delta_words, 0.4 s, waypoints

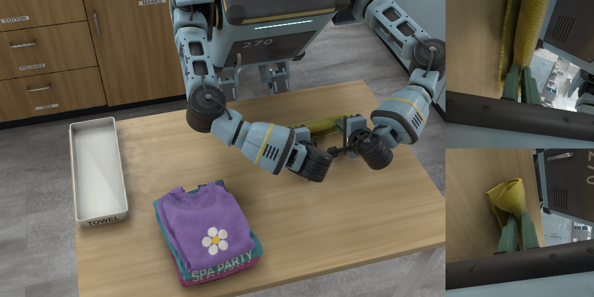R 193 1011 949, -22 42 88, -10 -91 41, 9. L 350 1011 991, -22 42 88, -10 -91 41, 6. Base. Camera 1828, 1 75 66, 100 -1 0

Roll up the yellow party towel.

R right 2 down 1 near 11 tipnear 2 close 4 L right 3 down 1 near 10 tipnear 1 tipright 1 open 1
